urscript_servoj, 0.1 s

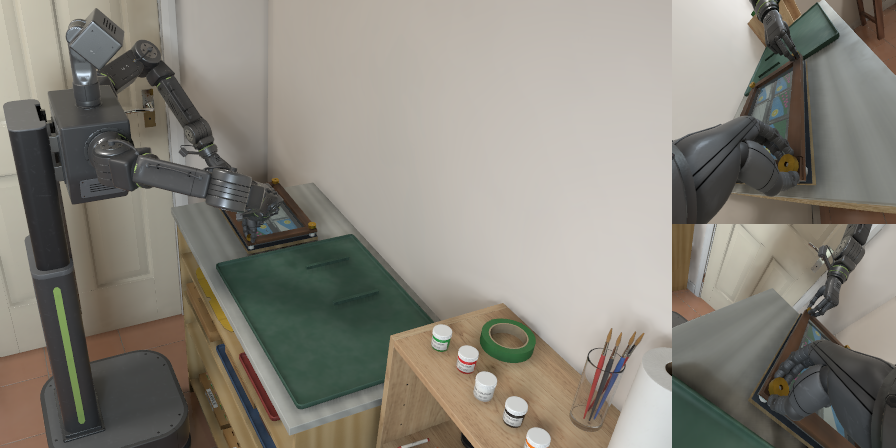R joints 94 51 -125 104 123 -33 -63, 441 -151 895, 0 0 -100, 1 100 0, 19, tips 13 24 104, 20 55 105, 5 56 105, -8 34 48, -18 34 43. L joints 107 49 -144 115 71 -12 14, 441 159 895, -1 0 -100, -50 86 0, 18, tips 12 -24 104, 20 -53 105, 5 -55 105, -8 -35 48, -18 -34 43. Torso joints 768. Base. Camera -142 -1773 2000, 40 75 -52, 90 -44 6
servoj([1.6400, 0.8851, -2.1784, 1.8206, 2.1507, -0.5807, -1.1049]) # right
rq_move(196) # right
set_thumb([0.013, 0.024, 0.104]) # right
set_index([0.020, 0.055, 0.105]) # right
set_middle([0.005, 0.056, 0.105]) # right
set_ring([-0.008, 0.034, 0.048]) # right
set_little([-0.018, 0.034, 0.043]) # right
servoj([1.8673, 0.8535, -2.5091, 2.0137, 1.2466, -0.2095, 0.2475]) # left
rq_move(198) # left
set_thumb([0.012, -0.024, 0.104]) # left
set_index([0.020, -0.053, 0.105]) # left
set_middle([0.005, -0.055, 0.105]) # left
set_ring([-0.008, -0.035, 0.048]) # left
set_little([-0.018, -0.034, 0.043]) # left
set_torso([0.768])
set_base([0.000, 0.000, 0.0000])

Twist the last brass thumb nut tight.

servoj([1.6923, 0.9019, -2.2557, 1.8975, 1.9782, -0.4293, -0.7881]) # right
rq_move(247) # right
set_thumb([0.015, 0.049, 0.094]) # right
set_index([0.018, 0.043, 0.101]) # right
set_middle([0.004, 0.043, 0.100]) # right
set_ring([-0.009, 0.035, 0.048]) # right
servoj([1.7686, 0.9015, -2.3626, 1.9362, 1.8529, -0.3264, -0.5580]) # left
rq_move(246) # left
set_thumb([0.012, -0.038, 0.100]) # left
set_index([0.019, -0.048, 0.103]) # left
set_middle([0.005, -0.047, 0.102]) # left
set_ring([-0.009, -0.035, 0.047]) # left
